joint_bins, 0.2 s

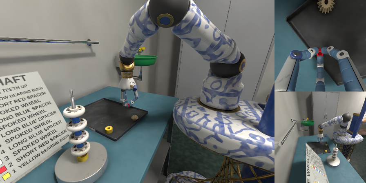R joints -59 60 -70 115 68 63 -68, 470 57 40, -1 0 -100, 92 40 -1, 11, tips 0 -13 146, 11 5 146, -13 8 146. Torso joints 535. Base. Camera 147 603 338, 41 -85 -34, -90 -44 1

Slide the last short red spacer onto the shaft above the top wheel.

127 126 126 127 125 130 130 0 128 128 128 128 128 128 128 128 128 128 128 128 128
